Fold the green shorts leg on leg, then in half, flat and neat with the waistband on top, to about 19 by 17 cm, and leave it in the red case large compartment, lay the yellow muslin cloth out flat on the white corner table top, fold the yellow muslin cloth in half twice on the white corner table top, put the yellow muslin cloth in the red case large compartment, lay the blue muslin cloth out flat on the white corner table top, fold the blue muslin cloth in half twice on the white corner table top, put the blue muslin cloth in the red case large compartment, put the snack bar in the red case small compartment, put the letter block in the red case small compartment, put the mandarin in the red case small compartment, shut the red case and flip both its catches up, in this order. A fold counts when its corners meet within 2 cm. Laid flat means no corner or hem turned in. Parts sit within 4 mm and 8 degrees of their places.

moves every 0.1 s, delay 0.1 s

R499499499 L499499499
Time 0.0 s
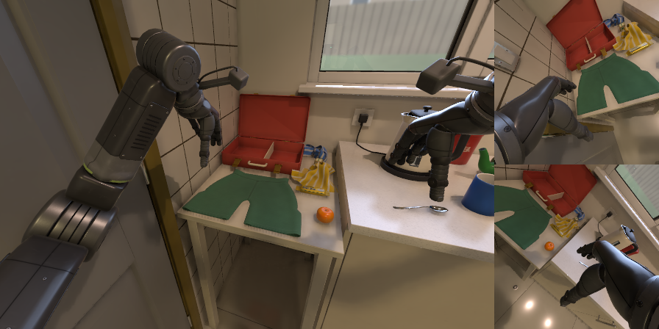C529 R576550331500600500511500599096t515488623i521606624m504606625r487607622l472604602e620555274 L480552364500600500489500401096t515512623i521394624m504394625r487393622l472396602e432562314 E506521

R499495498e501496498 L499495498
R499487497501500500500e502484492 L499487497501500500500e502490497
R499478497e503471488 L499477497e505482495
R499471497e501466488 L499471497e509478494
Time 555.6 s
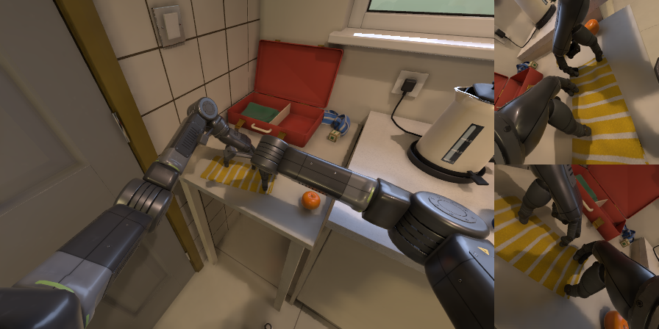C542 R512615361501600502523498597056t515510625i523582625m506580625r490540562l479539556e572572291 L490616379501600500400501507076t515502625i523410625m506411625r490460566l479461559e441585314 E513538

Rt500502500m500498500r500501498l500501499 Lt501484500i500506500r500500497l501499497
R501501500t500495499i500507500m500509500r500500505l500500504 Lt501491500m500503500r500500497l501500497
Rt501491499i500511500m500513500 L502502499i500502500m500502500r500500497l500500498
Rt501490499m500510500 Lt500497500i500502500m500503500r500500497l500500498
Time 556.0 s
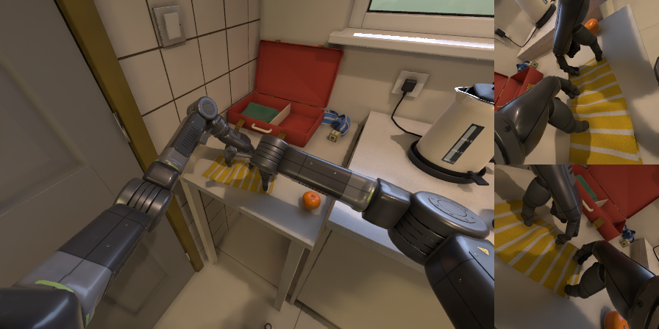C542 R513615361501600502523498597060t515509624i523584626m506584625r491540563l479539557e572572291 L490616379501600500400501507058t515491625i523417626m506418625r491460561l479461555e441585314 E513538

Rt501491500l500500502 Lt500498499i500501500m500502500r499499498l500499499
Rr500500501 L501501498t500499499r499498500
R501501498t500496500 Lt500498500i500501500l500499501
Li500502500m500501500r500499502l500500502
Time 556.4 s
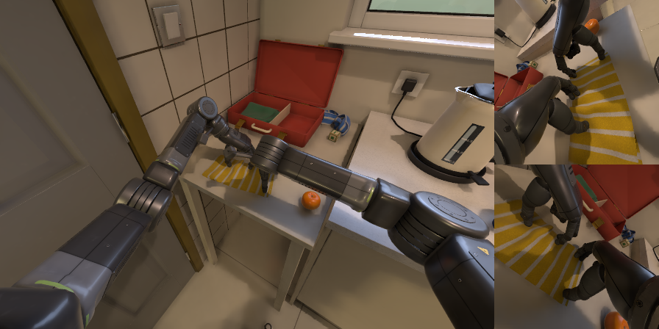C542 R512615361501600502523497597074t515501624i523590626m506590625r491540566l479539559e572572291 L490616379501600500400501507057t515492624i523419626m506420625r490459559l479460554e441585314 E513538

Rt500497499m500501500 Lr500500502
Lt500498500i500501500r500501502l500501502
Rt499498500 Lr500501502
Lr500500502l501500502
hold
Rt499499500m500501500 Lr500500501
Rm500502500 L501502498r500500501
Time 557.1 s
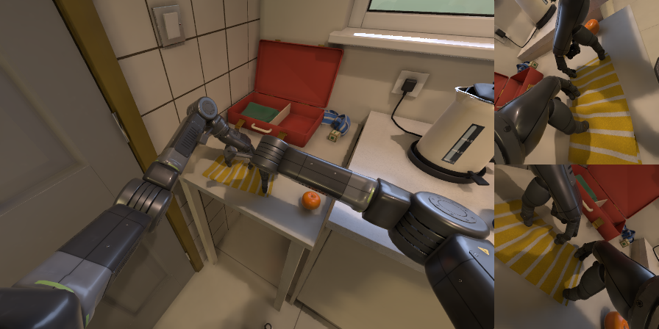C542 R512615361501600502524497597074t515502625i523590626m506591625r491540566l479539560e572572290 L490616378501600500400501507056t514492624i523420626m506421625r490459564l479460558e441585314 E513538

hold
R501502499
Ll500501501
Rt499499499
hold
R501501499t499501500i500499500m500499500 L500501499
R501495498t500506501i500498500m500497500 L500496499
R502488498t500513501i500494500m500494500r500500497l500500498 L499490500
R503480497502499500500t500516500i500493500m500493499l501500497 L499487499500502500500
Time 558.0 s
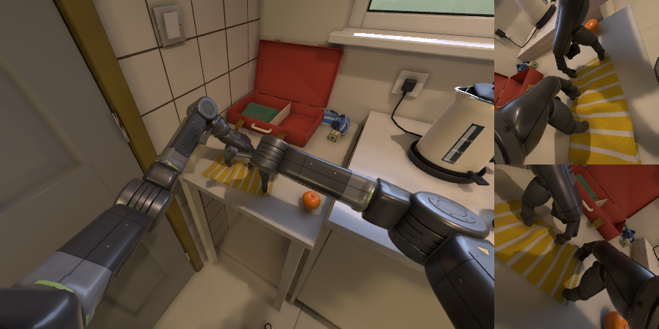C542 R513615361501600502523498597069t515505624i523589625m506589625r491540566l479539560e573572291 L490615379501600500400501507055t515491625i523420626m506421625r490459564l479461559e441584314 E513538

R505474493t500497500i500502500m500502500r499500501l500500501 L500488497500503500500t500502500i500493500m500493500r500500502l500500501
R509472488503499499500l500500502 L501493495500505500500t500508500i500488500m500487500
R509480489r500500502 L501496495500504499500t500508500i500489500
R505491494m500501500
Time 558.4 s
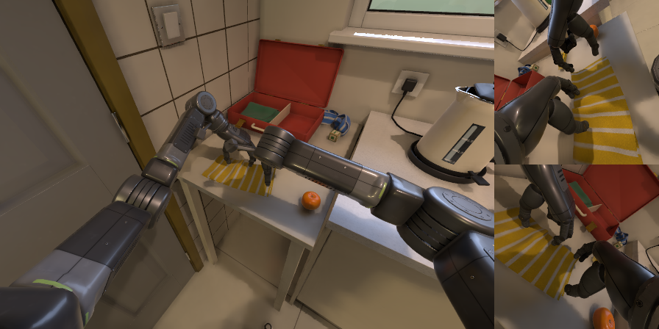C543 R517610359502600506522494597067t515507625i523589626m506589625r490540566l479539560e579574291 L492617379502600500401502512069t515495625i523411626m506411625r490460566l479461560e443588315 E513538

R501499498500500500500
R500499500
R500499499 Li500499500m500501501
R502496496 L500498498500501500500t500495500i500505500m500506500
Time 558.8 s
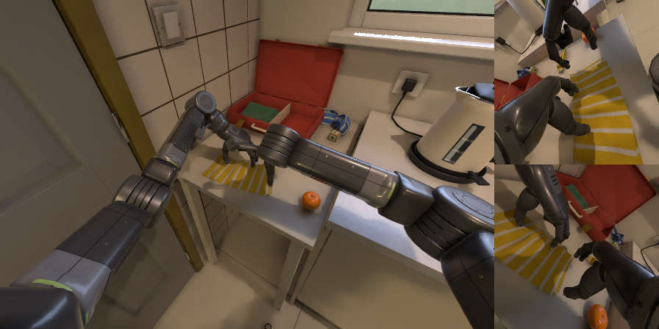C543 R517610358502600506522494597070t515505625i523589626m506589625r490540566l479539560e579574291 L492617378502600500401502513075t515498625i523408626m506408625r490459566l478461560e443588315 E513538

R506491492501500500500 L500497499500503500500t500489500i500511500m500512500
R510484487502500500500 L499497499500505500500t500489500m500512500
R514478482504499500500 L499498500500508500500t500490500i500510500m500510500
R517475478504499499500 L499498500500510500500t500497500i500504500m500505500
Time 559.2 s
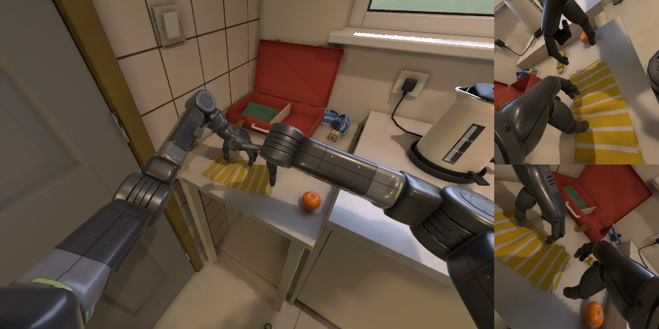C543 R520606355502600508522492597070t515505625i523589626m506589625r490540566l479539560e584572289 L491617378502600499402503518054t515488625i523418626m506420625r490459566l478461560e444586316 E513538

R518476475504499499500 L500498499500510500500t500498500i500505500m500503500
R517480474503499499500 L500498499500509500500t500497500
R518482473504499499500 L499499499500507500500t500501500i500501500
R518484472504499499500e524494488 L499500499501506500500t500495499i500503499m500503499r500500499
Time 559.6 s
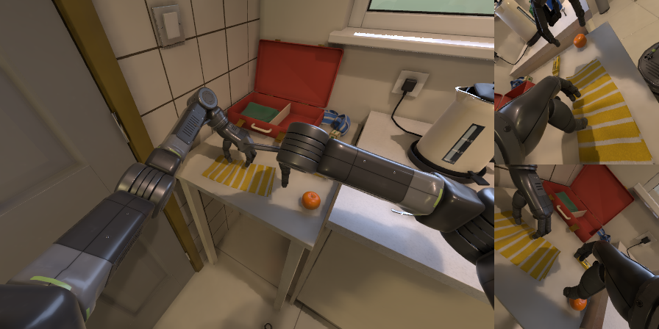C542 R525591344503599514520486597070t515505625i523589626m506589625r490540566l479539560e592565284 L489611378503600499405503531045t515484625i523424626m506424625r490459566l478461560e445575317 E513538

R518486470504499499500e524494487 L499501499501505500500t500498500i500501500m501500500r500501500
R518487469504499499500e522495486 L499502498500505500500t500495500i500503500m500502500r500500499
R518488468504498499500 L499504498500505500500t500500501i500499500m500499500r500500501
R516491472503498499500 L500504498500504500500t500501500i500499500m500499500r500500501
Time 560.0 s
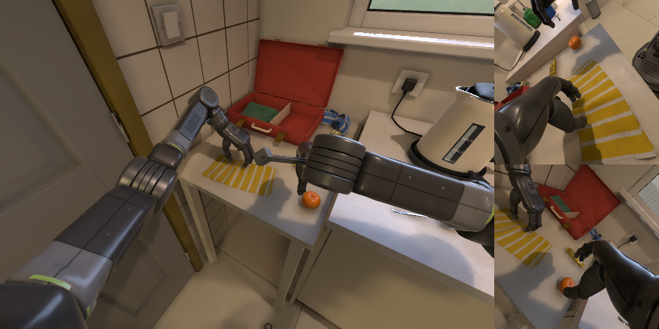C542 R532586333504598521519479596070t515505625i523589626m506589625r490540566l479539560e601563278 L488612378503600499407503538039t515480624i523426626m506426625r490460566l479461560e446572318 E513538

R512494478502499500500 L500503499500503500500r500500501
R507497487501500500500 L499501499
Lr500500499
R500499498
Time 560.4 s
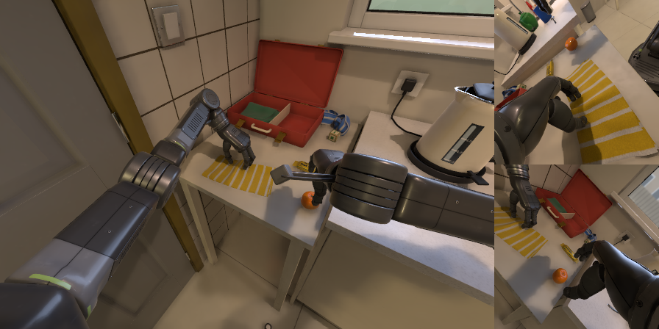C542 R536584326504597524517476595070t515505625i523589626m506589625r490540566l479539560e605563275 L488614378503600499409503541042t515482624i523425626m506425625r490460567l479461560e447571319 E513538

hold
hold
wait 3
R499499500
hold
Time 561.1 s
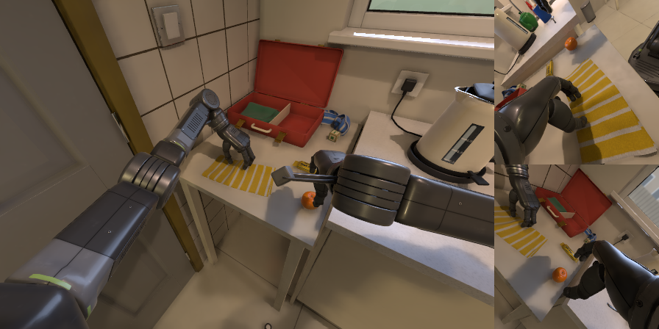C542 R536584326504597524517476596070t515505625i523589626m506589625r490540566l479539560e605563275 L488614378503600499409503541042t515482624i523425626m506425625r490460566l479461560e447571319 E513538

hold
hold
hold
L500501499
L500503499
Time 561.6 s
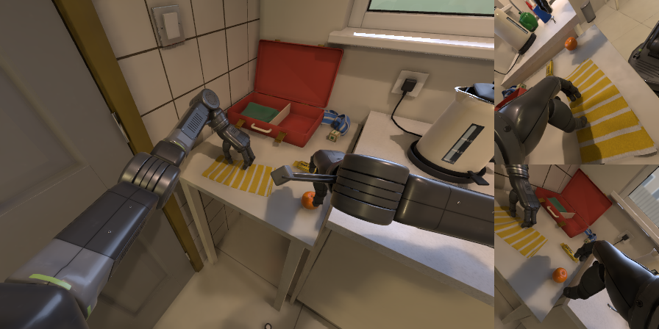C542 R536584326504597524517476596070t515505625i523589626m506589625r490540566l479539560e605563275 L488614378503600499409503541042t515482624i523425626m506425625r490460566l479461560e447571319 E513538

L500503498
L500503498
L500503498
L500503499
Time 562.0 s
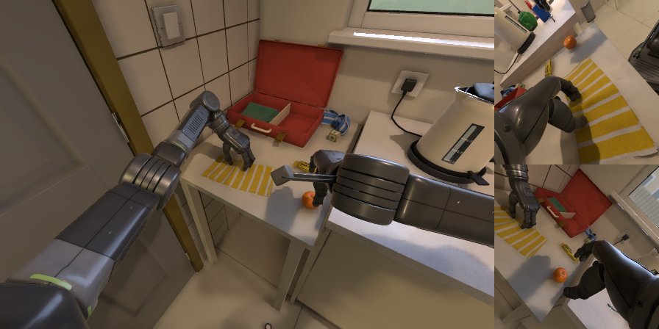C542 R536584326504597524517476596070t515505625i523589626m506589625r490540566l479539560e605563275 L488615378503600499409503541042t515482624i523425626m506425625r490460566l479461560e448571318 E513538

L500499498
hold
hold
hold
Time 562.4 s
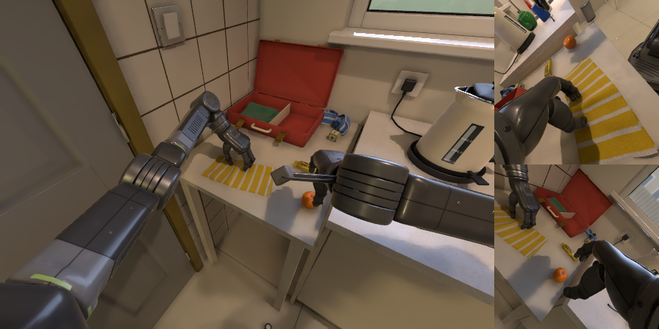C542 R536584326504597523517476596070t515505625i523589626m506589625r490540566l479539560e605563275 L488615378503600499409503541042t515482624i523425626m506425625r490460566l479461560e448572318 E513538

Lt500499500
hold
L500499499
hold
Lt501501500i500499500m500498500
Lt501502500i500498500
L500500498
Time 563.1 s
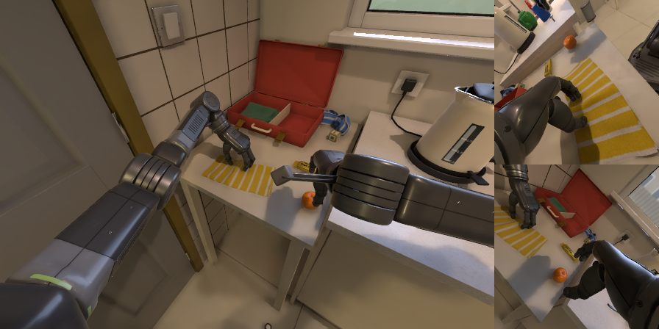C542 R536584326504597524517476596070t515505625i523589626m506589625r490540566l479539560e605563275 L488615378503600499409503541044t515482624i523424626m507423625r490460566l479461560e448571318 E513538

Lt500505500i500497500m500497500
Lt500505500
Lt500505500
Lt500504500i500499500
